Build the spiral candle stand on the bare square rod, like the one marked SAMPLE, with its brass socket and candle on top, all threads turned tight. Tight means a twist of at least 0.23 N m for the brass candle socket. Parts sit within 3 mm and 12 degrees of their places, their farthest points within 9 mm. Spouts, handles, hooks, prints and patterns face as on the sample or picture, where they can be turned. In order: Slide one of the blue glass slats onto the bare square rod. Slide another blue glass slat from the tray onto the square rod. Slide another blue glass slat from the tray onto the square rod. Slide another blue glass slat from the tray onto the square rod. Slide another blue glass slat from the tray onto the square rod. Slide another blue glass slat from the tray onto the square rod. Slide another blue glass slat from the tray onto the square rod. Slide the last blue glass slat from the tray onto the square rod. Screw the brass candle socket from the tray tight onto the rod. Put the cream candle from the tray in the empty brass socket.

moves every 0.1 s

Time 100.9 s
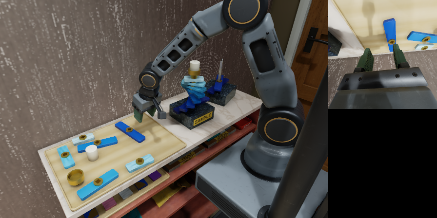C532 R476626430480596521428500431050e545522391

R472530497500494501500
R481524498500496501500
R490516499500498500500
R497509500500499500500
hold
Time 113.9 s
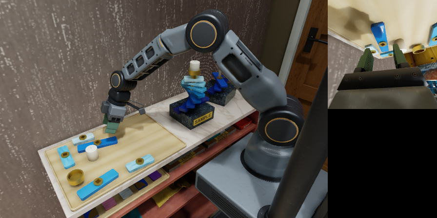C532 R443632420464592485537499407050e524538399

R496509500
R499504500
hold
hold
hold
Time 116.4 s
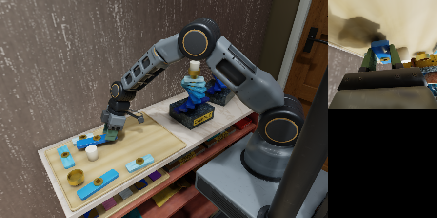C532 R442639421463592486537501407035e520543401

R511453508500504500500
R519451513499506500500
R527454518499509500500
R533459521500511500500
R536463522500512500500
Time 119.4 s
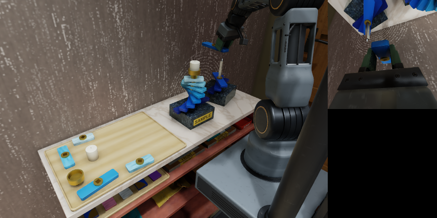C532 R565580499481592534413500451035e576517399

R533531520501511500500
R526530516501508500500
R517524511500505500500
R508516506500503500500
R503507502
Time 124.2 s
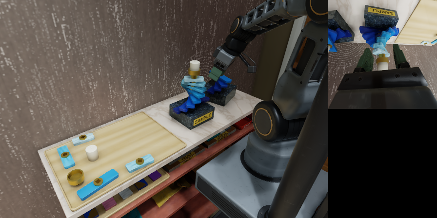C532 R546592448467592520450500414051e580515362

R461503455499481499500
R459505457499481500500
R458509459499482500500
R457511461499482500500
R456514462499481500500
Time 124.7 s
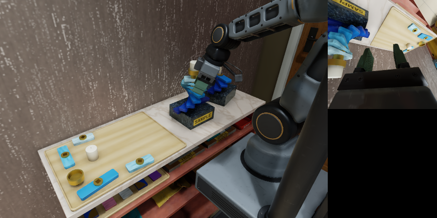C532 R525595426464593508480501402051e589516359

R455516465499481500500
R455518467499482500500
R454520468500483501500
R454522470500483501500
R454523472500483500500
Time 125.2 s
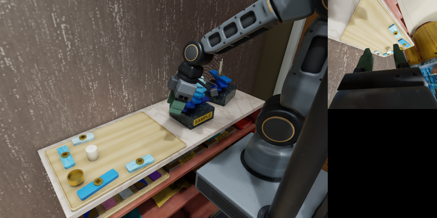C532 R503605408464593496512501401051e581513373

R453523472499482500500
R453523471499482500500
R454523472500483500500
R454524472500483500500
R454524472500483500500
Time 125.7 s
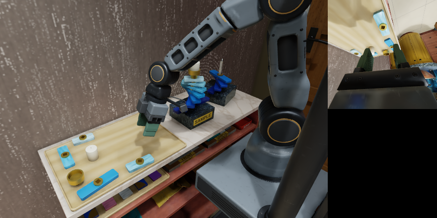C532 R479616394469594485542500409051e557516382

R455524473500483501500
R457524474500484501500
R460524475500485500500
R465524478500487500500
R471524482500489500500
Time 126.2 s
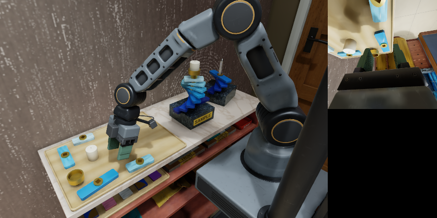C532 R458628381474594478566500425051e534526382

R481521489500493501500
R490516494500496501500
R496508498
hold
R500501500
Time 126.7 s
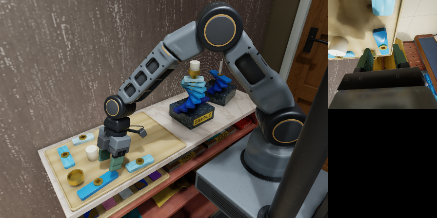C532 R453635377476594476571500430051e527531382

hold
hold
hold
R499506500
R498513500
R498522500500501499500
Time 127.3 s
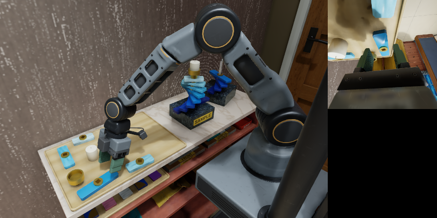C532 R453638377476594476571500429051e525533382

R499525500
R499522500
R500514500500500500460
R500507500500500500460
R500503500500500500460
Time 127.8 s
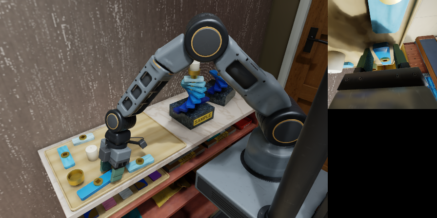C532 R452647377476594476570500429051e520537382

hold
hold
R500500500500500500460
hold
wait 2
R500494500
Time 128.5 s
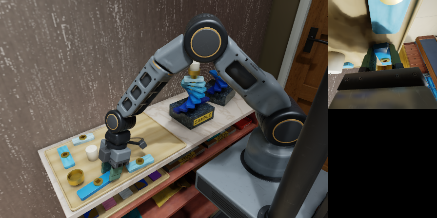C532 R452647377476594476570500429035e520538382

R501486501
R502473502
R504462505499501501500
R510454510499504500500
R517453517500506500500
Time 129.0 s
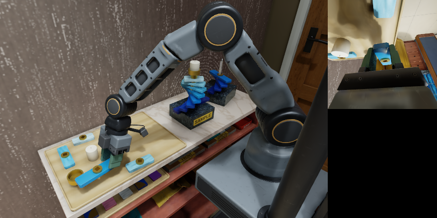C532 R454632379476594476569500427035e529530382

R524457525500509500500
R529463530500511500500
R531466533500512500500
R532467534500512500500
R533467534500512500500
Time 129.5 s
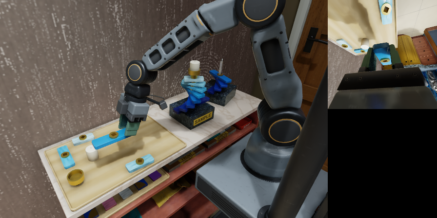C532 R468612395471594482554500416035e550518384

R533467533500512500500
R533467533500512500500
R532468534499512500500
R532468534500512499500
R533467534500512499500
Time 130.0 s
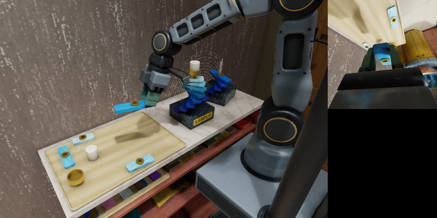C532 R485596412468594488534499406035e568514381

R533467534500512500500
R533467534500512500500
R533468535500512500500
R533469535500512500500
R534471536500512500500
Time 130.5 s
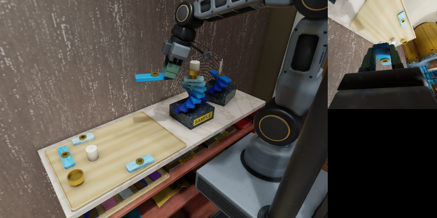C532 R502579430466594495514499401035e578513375

R535472537500513500500
R537475538500513500500
R537479538500514500500
R538482539500514500500
R539486540501514500500
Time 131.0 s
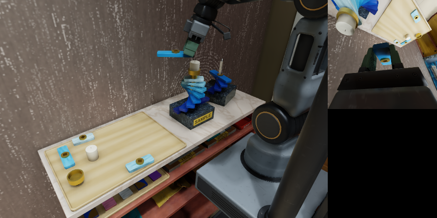C532 R521567449466594502490499401035e578513374

R539490541501514500500
R540494542500515500500
R540498542500515500500
R541503542500515500500
R541508541500514500500
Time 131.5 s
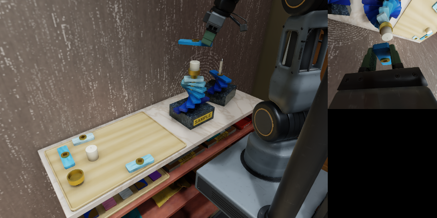C532 R541564470468594511464499407035e575514382

R540512541500514500500
R539517541501514500500
R538520539501514500500
R537524538501514500500
R537527537500513500500
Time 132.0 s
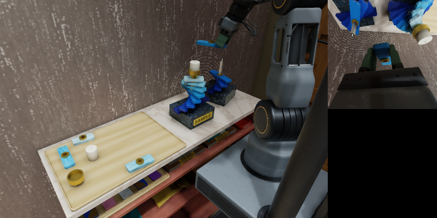C532 R561573490472594519442499418035e576516397

R535530535500512500500
R532530532501511500500
R527530527501510500500
R522529522501508500500
R513523515501505500500
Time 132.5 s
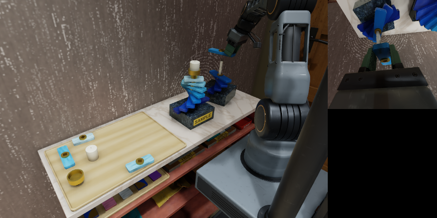C532 R576588505476594523429499430035e580522412

R506516508500503500500
R502508502
hold
R501500500
R500500500501500501500
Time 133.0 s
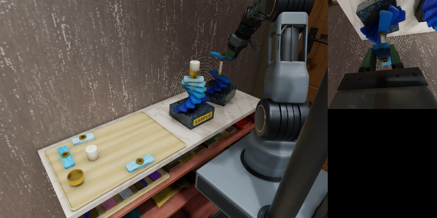C532 R578593507477594524427499432035e580523415

R500500500
hold
R500499500
hold
R500500500
R500505499
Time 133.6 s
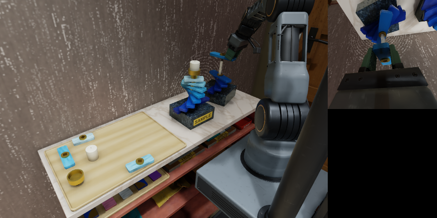C532 R578593507476594524427499432035e581523414

R500509499500500499500
R500511499
R500510500
R500511500
R500513500
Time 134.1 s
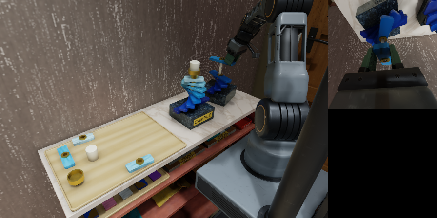C532 R578599507477594524427500432035e580524416

R500521500
R500528500
R500530500
R500525500
R500517499
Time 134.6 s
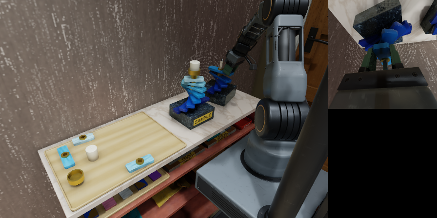C532 R578612507477594524427500432035e581527420

R500511500500500500510
R500505500500500500508
R500502500
hold
hold
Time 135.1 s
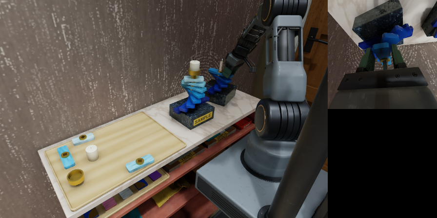C532 R578614507477594524427500432043e581528421

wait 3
R500494500500500500507
R499487499
R498475494
R495467487
R491466473
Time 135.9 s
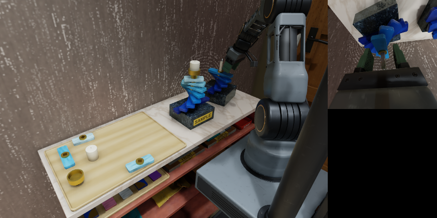C532 R577605504477594524427500432050e580524416

R486472460500501501500
R482478452
R480481450500501500500
R478483450500501500500
R476485451
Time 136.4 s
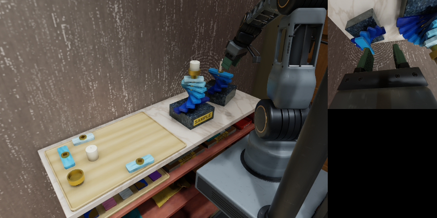C532 R568593481477594526425500433050e577514390

R473487451
R471489452499501500500
R468491454
R466493455500501501500
R463495457
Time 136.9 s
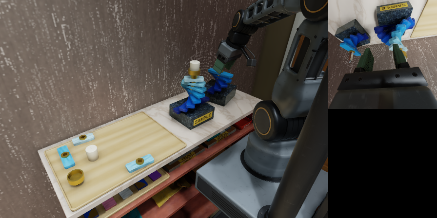C532 R553588456477594527424500435050e579514364

R461497458500501501500
R458500461
R456503463499501500500
R454506465
R452508468500501501500
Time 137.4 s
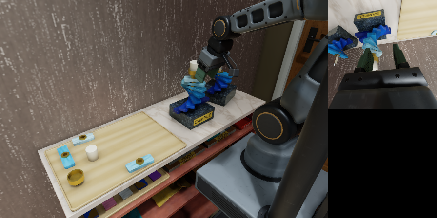C532 R532588436478594527423500436050e591517357

R451510471
R449512473500501501500
R448514476
R448515478500501501500
R448518480
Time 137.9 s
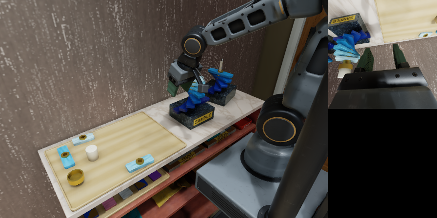C532 R506594422477593529422500438050e585514371

R447519482500501501500
R447520484
R447520485500501501500
R448520485
R447520484
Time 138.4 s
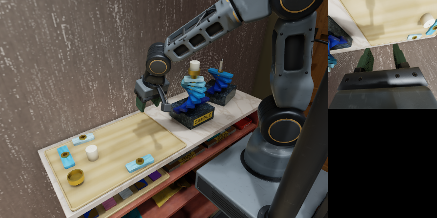C532 R480604414478593529421500439050e561515380

R447520484500500501500
R447521484500501501500
R447521484
R448521484501501501500
R448520485
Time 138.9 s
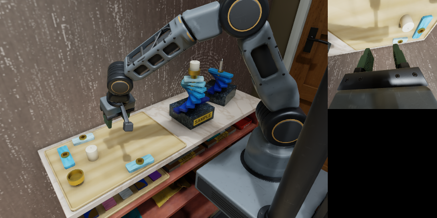C532 R453614405478593530420500441050e536525381

R448520485
R448521485
R449521485500501501500
R451521485
R455522486
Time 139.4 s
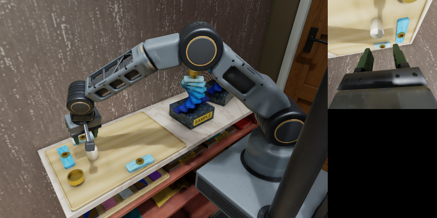C532 R427624397478592531419500442050e515543378

R461523488500500500500
R467523490
R478520493500500501500
R488515496
R495508499
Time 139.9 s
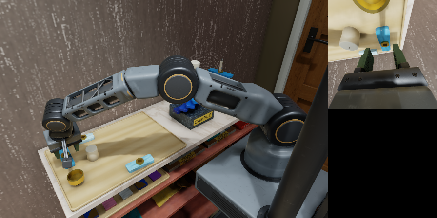C532 R413634393477592532418500442050e504562376

hold
hold
hold
hold
R498506501501501500500
R497513501
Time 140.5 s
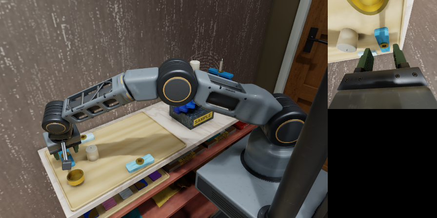C532 R412635393477592532418500442050e503563376

R497522501
R498525500
R500522500
R500514500500500500460
R500506500500500500460
